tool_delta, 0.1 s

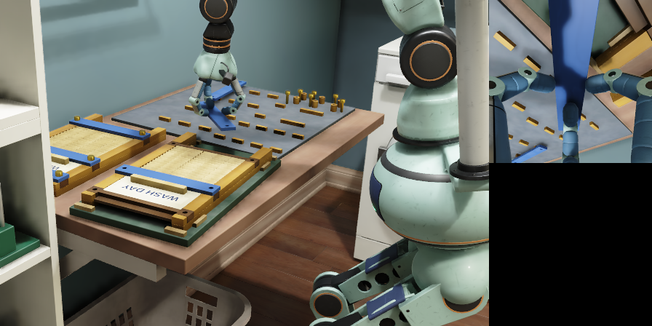R -52 458 1424, -3 99 10, -98 -4 18, 34, tips 0 -27 133, 22 13 133, -19 11 131. Base. Camera 550, 2 38 93, 100 -4 0

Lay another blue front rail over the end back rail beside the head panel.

R561510495498501485485t500502499i498496499m499500500 B500500500
